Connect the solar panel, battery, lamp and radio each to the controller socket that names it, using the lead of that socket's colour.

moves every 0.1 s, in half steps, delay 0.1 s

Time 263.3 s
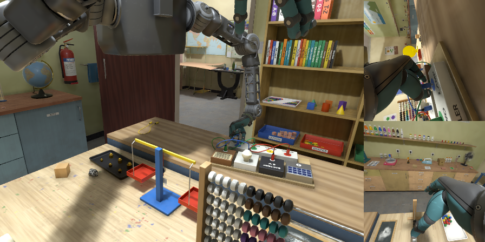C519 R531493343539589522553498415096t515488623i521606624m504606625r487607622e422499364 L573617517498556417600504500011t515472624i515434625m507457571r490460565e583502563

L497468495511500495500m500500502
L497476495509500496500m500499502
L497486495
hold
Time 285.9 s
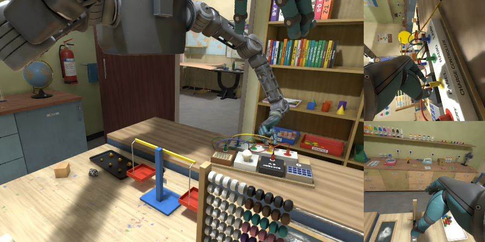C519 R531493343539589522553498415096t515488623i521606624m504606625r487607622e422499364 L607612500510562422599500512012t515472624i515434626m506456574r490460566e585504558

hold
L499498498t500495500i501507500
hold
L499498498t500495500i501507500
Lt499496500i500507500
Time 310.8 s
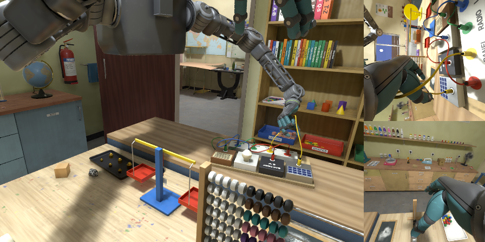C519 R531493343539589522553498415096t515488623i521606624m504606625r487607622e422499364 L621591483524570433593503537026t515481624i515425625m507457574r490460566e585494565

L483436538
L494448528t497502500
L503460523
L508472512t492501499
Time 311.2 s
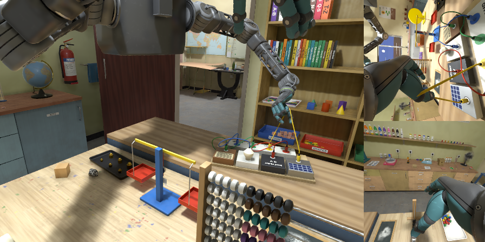C519 R531493342539589522553498415096t515488623i521606624m504606625r487607622e422499364 L616580490523570432593505537025t521481625i515425625m507457574r490460566e582484573

Lt490500498
L512484496t488499498
Lt487498498
Lt487497498
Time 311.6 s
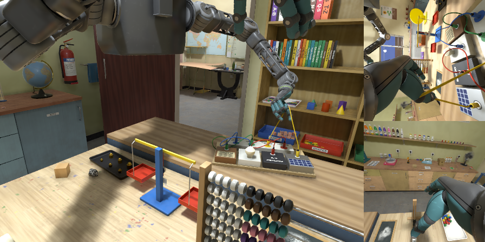C519 R531493343539589522553498415096t515488623i521606624m504606625r487607622e422499364 L616578492523569431593506538028t521484625i515425625m507457574r490460566e581482574

Lt487497498
hold
Lt488498498
hold
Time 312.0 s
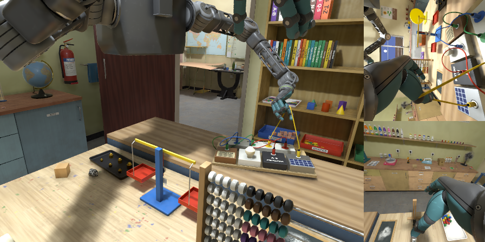C519 R531493343539589522553498415096t515488623i521606624m504606625r487607622e422499364 L616578491523569431593506537027t516482624i515425625m507457574r490460566e581483574

Lt488497499
hold
L503488501
L503490496
L501490493
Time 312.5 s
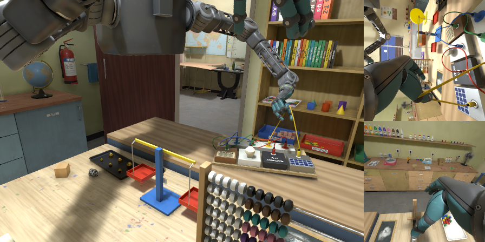C519 R531493343539589522553498415096t515488623i521606624m504606625r487607622e422499364 L616578491523569431593506537025t515481625i515425625m507457574r490460566e581483574

L499490489
L497490486
L498490483t490499498
L498490483
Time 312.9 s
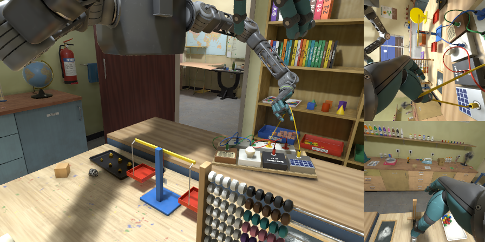C519 R531493343539589522553498415096t515488623i521606624m504606625r487607622e422499364 L616578488523569431593506537026t515481625i515425625m507457574r490460566e582483574

L498490483
L496490484
L496492484
L496492484t490496497
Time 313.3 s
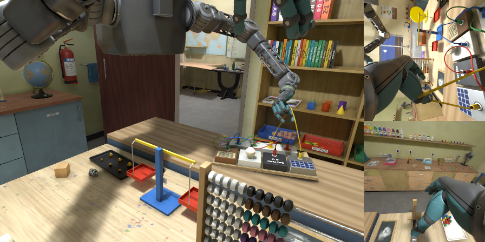C519 R531493343539589522553498415096t515488623i521606624m504606625r487607622e422499364 L615578484523569431593506537027t515483625i515425625m507457574r490460566e582484573

L496492484
L496490484
L498492487t491495498
L498492492
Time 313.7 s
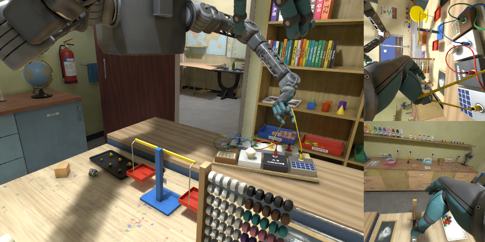C519 R531493343539589522553498415096t515488623i521606624m504606625r487607622e422499364 L614578480523569431593506537028t515483624i515425625m507457574r490460566e583485572

L500492496
hold
L501490502t491494498
Lt491494499
hold
Lt491494499
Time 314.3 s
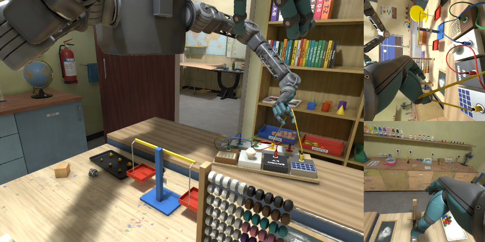C519 R531493343539589522553498415096t515488623i521606624m504606625r487607622e422499364 L613578479523569431593506537027t515482624i515425625m507457574r490460566e583486571

L500490500
L499490498
L498490492
L496490487
L493492486
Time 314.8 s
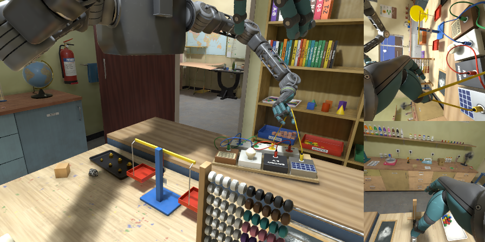C519 R531493343539589522553498415096t515488623i521606624m504606625r487607622e422499364 L613578479523569431593506537026t515482625i515425625m507457574r490460566e583486571

L493494486
L496500491t491495497
L497504495t491494497
L500508500
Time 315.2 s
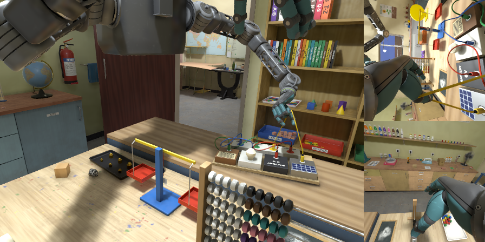C519 R531493343539589522553498415096t515488623i521606624m504606625r487607622e422499364 L612578475523569431593506537027t515483625i515425625m507457574r490460566e584487570

L499508503
L497512504t491492498
L496516506
L494524510t492492498e505500493
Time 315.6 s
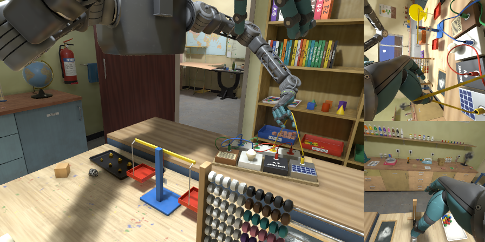C519 R531493343539589522553498415096t515488623i521606624m504606625r487607622e422499364 L612581475523569432593505537027t514483624i515425625m507457574r490460566e584489569

L494530514t495493498e504502494
L495534516t501499500
L493538517t507505502
L495532512t507506502
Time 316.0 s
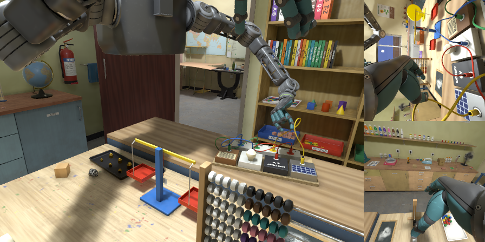C519 R531493343539589522553498415096t515488623i521606624m504606625r487607622e422499364 L611586477524570432593504537020t507475622i515425625m507457574r490460566e584490568

L497522508t505504501
hold
L499504503t501501500
hold
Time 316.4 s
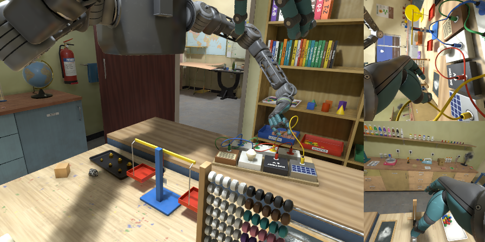C519 R531493343539589522553498415096t515488623i521606624m504606625r487607622e422499364 L610590478524570432593504537025t514481624i515425625m507457574r490460566e585492567

hold
L492498502
L485496505
L473492509
L461488511
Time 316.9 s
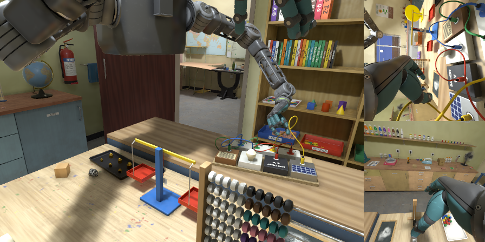C519 R531493343539589522553498415096t515488623i521606624m504606625r487607622e422499364 L608590479524570433593504537025t515481624i515425625m507457574r490460566e584491567

L453486513
L447484515
L446476518
L445464523
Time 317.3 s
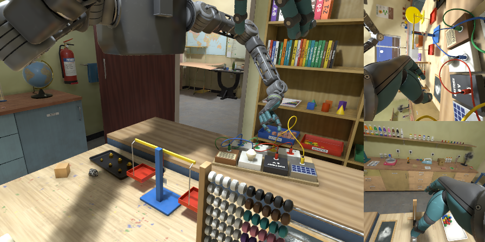C519 R531493343539589522553498415096t515488623i521606624m504606625r487607622e422499364 L599587481524570433593503537026t515481624i515425625m507457574r490460566e582487572

L445450532
L445436539
L449432541
L452434538
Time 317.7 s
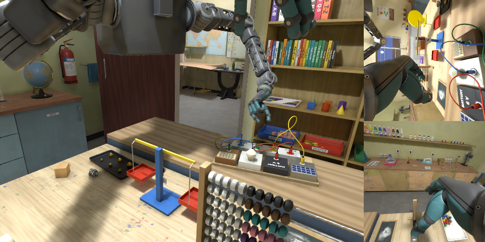C519 R531493343539589522553498415096t515488623i521606624m504606625r487607622e422499364 L588577488524570433593503537026t515481624i515425625m507457574r490460566e578476579

L464450527
L478466518
L489484510
hold
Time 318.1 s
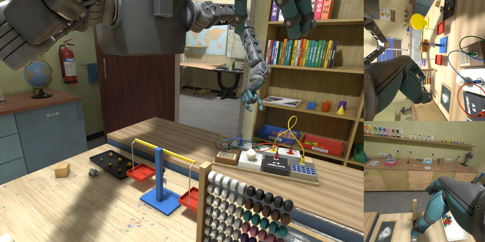C519 R531493343539589522553498415096t515488623i521606624m504606625r487607622e422499364 L581568493524570433593503537026t515481624i515425625m507457574r490460566e572464585

hold
hold
L510510506t500495500i500504500
L520520517500502500500
L535538534499504498500i500504500
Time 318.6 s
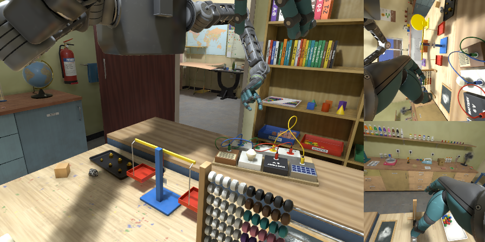C519 R531493343539589522553498415096t515488623i521606624m504606625r487607622e422499364 L581568494524570433593504537024t515480624i515426625m507457574r490460566e572464585

L547552546499506498500t501500500i500501500
L559564555498508496500t501496499i501505499m500500499r500500499
L565568559498510496500t500499500i500501500m499500500r499500500
L567570563498510496500t500496499i500505499m500500499r500500499
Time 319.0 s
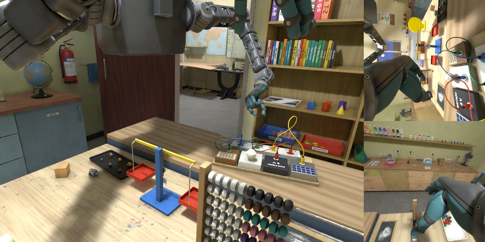C519 R531493343539589522553498415096t515488623i521606624m504606625r487607622e422499364 L590577502522569431594503533018t515476624i515430625m507457574r490460566e574469583

L566570561498508496500t499500501i499500501m500500501r500500501
L561570555500506496500t500498500i500502500r501500500
L554566545500506496500t500502501i500498501r500500501
L543560523501506497500t500501500i500499500
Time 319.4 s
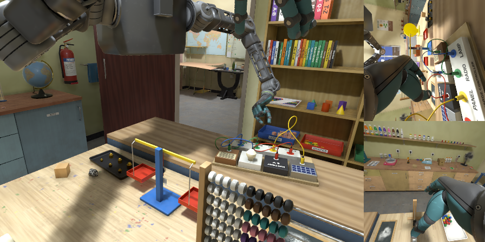C519 R531493343539589522553498415096t515488623i521606624m504606625r487607622e422499364 L603591514519567429596501527015t515474624i515432625m507457574r490460566e579481577

L530554503
L519548484
L510544475
L508544471
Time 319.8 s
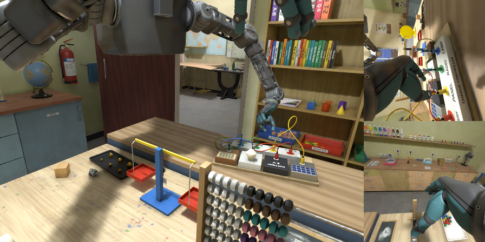C519 R531493343539589522553498415096t515488623i521606624m504606625r487607622e422499364 L609602516518567428597500524016t515475624i515431625m507457574r490460566e582493571

L507544470e509540464
L508540471
L509534473
L504528482500500500500
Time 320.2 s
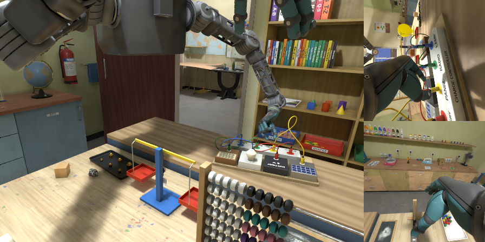C519 R531493343539589522553498415096t515488623i521606624m504606625r487607622e422499364 L611611510518567428597500524016t515475624i515431625m507457574r490460566e583501564

L501520488
L501510493
hold
hold
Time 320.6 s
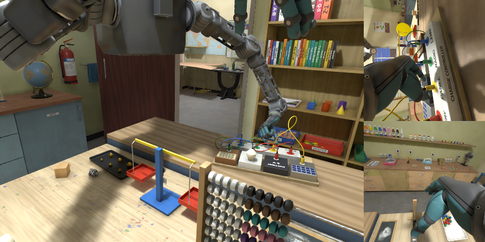C519 R531493343539589522553498415096t515488623i521606624m504606625r487607622e422499364 L612615507518567428597500524016t515475624i515431625m507457574r490460566e583506560

hold
L501504497
L503508492t500496499i500504499m500500499r500500499
L503512487t500498500i500503500m499500500r500500499
L504512485t500497500i500503500
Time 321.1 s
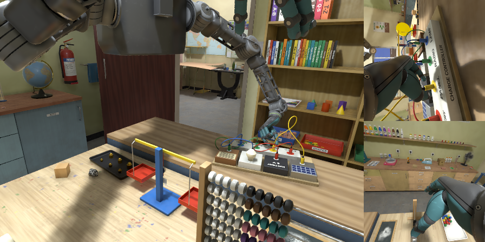C519 R531493343539589522553498415096t515488623i521606624m504606625r487607622e422499364 L612616506518567428597500524016t515475624i515431625m507457574r490460566e583506559

L502512486t501494499i501506499m500500498r500500498
L504510489t500499500i500502500m500499500r500500501
L502506495t499502501i499499501m500500501r500500501
Lt499504501i499497501m500500502
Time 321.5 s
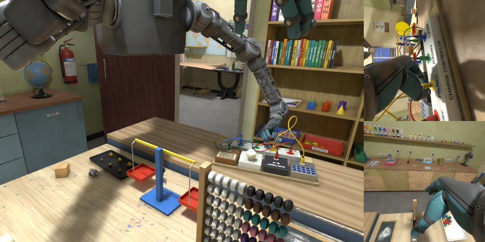C519 R531493343539589522553498415096t515488623i521606624m504606625r487607622e422499364 L613618503518567428597500524008t516470623i516437625m506457573r490460565e583509557

hold
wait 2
Lt500494500i500506500
hold
Li500506500
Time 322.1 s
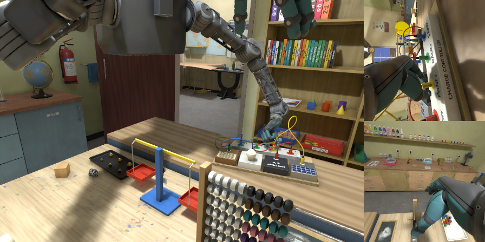C519 R531493343539589522553498415096t515488623i521606624m504606625r487607622e422499364 L613618503518567428597500524012t515473624i515434626m506457574r490460566e583509557

Lt500495500i501507500
Lt500496500i501506500
Lt500496500i500502499
Lt500496499i501507498
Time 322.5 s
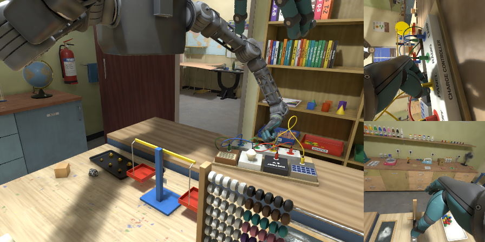C519 R531493343539589522553498415096t515488623i521606624m504606625r487607622e422499364 L613618503518567428597500524003t515466625i516441627m506457574r490460566e583509557

Lt501489496i502515495m500500497r500500498
Lt502482493i504522492r500500497
Lt502481493i504522491m500500497
Lt502480493i504522491m500500497r500500497
Lm500500497r500500497
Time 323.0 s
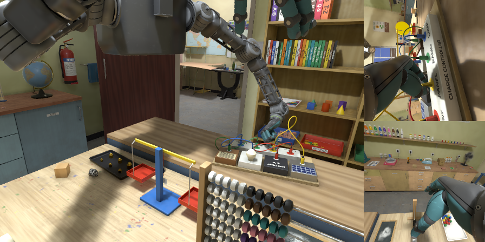C519 R531493343539589522553498415096t515488623i521606624m504606625r487607622e422499364 L612618503518567428597500524000t515465624i518442626m506457571r490460563e583509557

Lm500500497
Lm500500497r500500497
hold
Lm500500497r500499497
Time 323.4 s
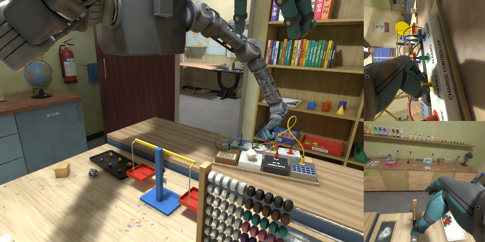C519 R531493343539589522553498415096t515488623i521606624m504606625r487607622e422499364 L612618503518567428597500524000t515465624i516442626m506456568r490460560e583509557

hold
Lm500500497r500499498
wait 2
L501498502m500499498r500499499
L501496502
hold
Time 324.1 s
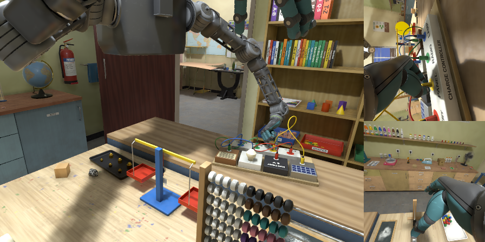C519 R531493343539589522553498415096t515488623i521606624m504606625r487607622e422499364 L612618503518567428597500524001t515465624i516442626m506456564r490458556e583509557

L502496499
hold
hold
Lt502477491i505525489r500499500
L501500502t503471487i506531485
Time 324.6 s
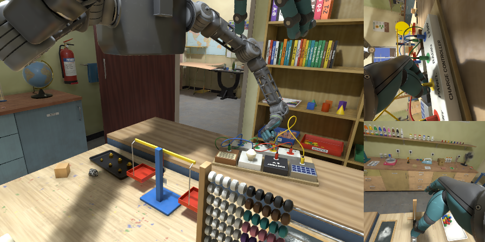C519 R531493343539589522553498415096t515488623i521606624m504606625r487607622e422499364 L612618503518567428597500524001t516465624i516443626m506455562r490457556e583509557

L500502500t503470486i507531484
L498504501
L496506502
L496508502
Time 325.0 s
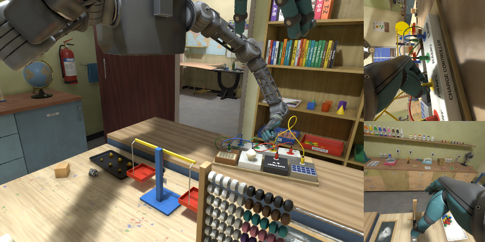C519 R531493343539589522553498415096t515488623i521606624m504606625r487607622e422499364 L612618503518567428597500524000t515464624i516443626m506455562r490457556e583509557

L496510502
L496510502
hold
hold
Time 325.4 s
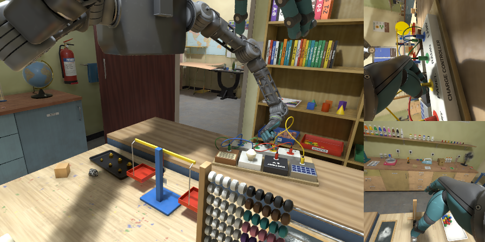C519 R531493343539589522553498415096t515488623i521606624m504606625r487607622e422499364 L612619503518567428597500524000t513464624i516442626m506455562r490457556e583510556

hold
hold
hold
L497508504
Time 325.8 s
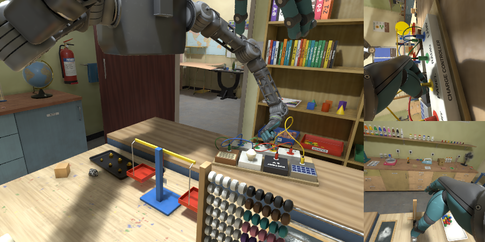C519 R531493343539589522553498415096t515488623i521606624m504606625r487607622e422499364 L612619503518567428597500524000t513464624i516442626m506455562r490457556e583510556

L498510505
Lt507472487i507532483
hold
hold
